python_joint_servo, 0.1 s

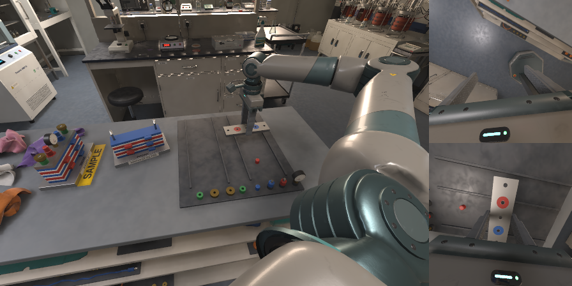R joints 114 83 -119 102 92 -85 140, 480 -589 88, 0 0 -100, 85 -53 0, 56. L joints 135 68 -94 121 -54 113 -121, 385 376 381, -1 0 -100, 0 -100 0, 128. Torso joints 706. Base. Head -43 42. Camera 114 -60 577, 54 -51 -68, -69 -73 0
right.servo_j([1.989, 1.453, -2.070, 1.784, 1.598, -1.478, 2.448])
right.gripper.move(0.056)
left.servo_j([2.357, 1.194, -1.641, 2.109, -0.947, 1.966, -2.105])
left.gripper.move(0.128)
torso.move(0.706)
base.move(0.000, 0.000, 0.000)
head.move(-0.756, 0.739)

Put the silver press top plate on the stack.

right.servo_j([1.994, 1.320, -2.022, 1.783, 1.662, -1.510, 2.523])
right.gripper.move(0.043)
left.servo_j([2.356, 1.195, -1.641, 2.111, -0.947, 1.965, -2.105])
head.move(-0.754, 0.739)
